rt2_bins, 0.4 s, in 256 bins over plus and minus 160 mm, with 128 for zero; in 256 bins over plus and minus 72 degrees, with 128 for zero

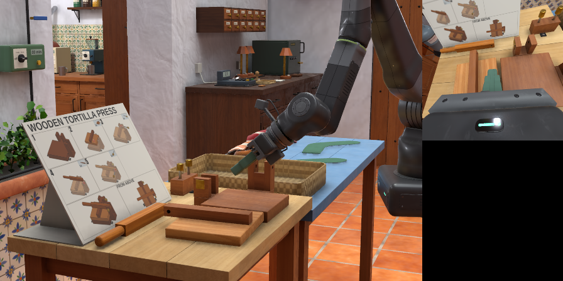R 554 269 132, 75 -13 -65, -26 -96 -11, 0. Base. Camera 425 1796 468, 12 -98 -17, -99 -12 0

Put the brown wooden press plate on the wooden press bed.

0 130 156 129 123 130 129 162 128 128 128
